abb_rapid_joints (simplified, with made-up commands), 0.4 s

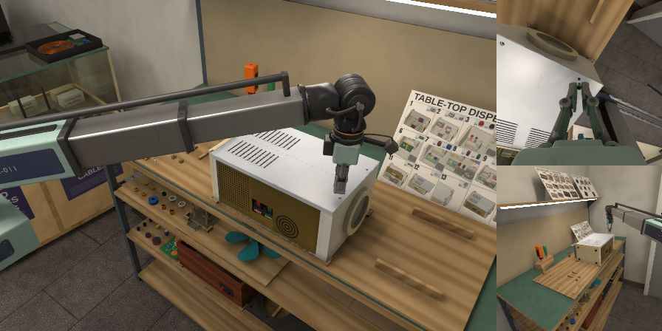R joints 46 98 206 206 0 -98 14, 648 -623 229, 0 0 -100, -87 -50 0, 7. Torso joints 712. Base. Camera -32 -926 829, 61 52 -60, 63 -77 -2
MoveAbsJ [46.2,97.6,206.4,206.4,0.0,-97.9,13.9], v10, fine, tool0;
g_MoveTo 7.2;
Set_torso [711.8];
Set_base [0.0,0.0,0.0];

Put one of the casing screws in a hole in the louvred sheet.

MoveAbsJ [46.2,97.2,206.0,206.1,0.0,-97.6,13.9], v10, fine, tool0;
g_MoveTo 0.0;
Set_base [0.1,0.0,0.0];
